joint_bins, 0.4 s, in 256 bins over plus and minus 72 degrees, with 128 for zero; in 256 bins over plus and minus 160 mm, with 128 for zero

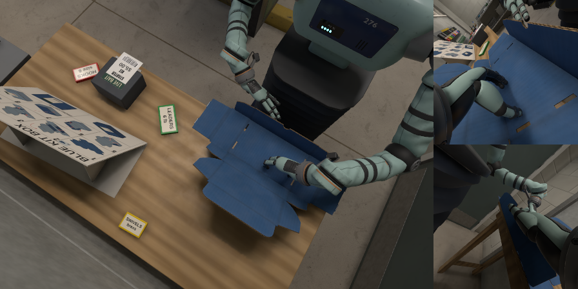R joints -15 24 -15 137 78 -73 -24, 267 -96 865, 17 36 -92, 37 84 40, 23, tips 47 87 63, 22 120 81, 8 123 91. L joints 33 23 -27 104 92 -103 -6, 416 54 875, 1 0 -100, -8 100 -1, 58, tips 12 -4 105, 17 -74 105, 3 -74 105. Torso joints 272. Base. Camera 699 -34 1732, -27 -13 -95, -54 84 4

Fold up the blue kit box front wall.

141 126 129 113 132 129 125 84 128 128 128 128 128 128 125 130 126 128 128 128 128 128 128 128 187 129 128 128 128 128 128 128 127 129 128 128 128 128
